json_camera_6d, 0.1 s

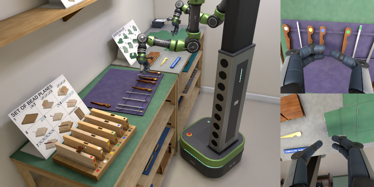R 301 -532 2195, -3 80 60, 49 -52 70, 24, tips 0 -21 145, 12 20 146, -12 20 146. L 39 -148 1764, 23 82 53, -35 57 -74, 10, tips 0 14 130, 12 -13 131, -12 -13 130. Base. Camera 972, -8 -83 -55
{"right": {"position": [0.301, -0.532, 2.195], "rotation": [-0.872, -0.315, 0.374, 0.488, -0.515, 0.705], "gripper": 0.024, "thumb": [0.000, -0.021, 0.145], "index": [0.012, 0.020, 0.146], "middle": [-0.012, 0.020, 0.146]}, "left": {"position": [0.039, -0.148, 1.764], "rotation": [0.907, 0.019, -0.420, -0.355, 0.571, -0.740], "gripper": 0.010, "thumb": [0.000, 0.014, 0.130], "index": [0.012, -0.013, 0.131], "middle": [-0.012, -0.013, 0.130]}, "base": [0.000, 0.000, 0.000]}

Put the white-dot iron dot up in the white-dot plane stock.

{"right": {"position": [0.301, -0.532, 2.195], "rotation": [-0.872, -0.316, 0.374, 0.488, -0.515, 0.705], "gripper": 0.024, "thumb": [0.000, -0.021, 0.145], "index": [0.012, 0.020, 0.146], "middle": [-0.012, 0.020, 0.146]}, "left": {"position": [0.068, -0.163, 1.818], "rotation": [0.932, 0.062, -0.356, -0.325, 0.576, -0.750], "gripper": 0.010, "thumb": [0.000, 0.014, 0.130], "index": [0.012, -0.013, 0.131], "middle": [-0.012, -0.014, 0.130]}, "base": [0.000, 0.000, 0.000]}
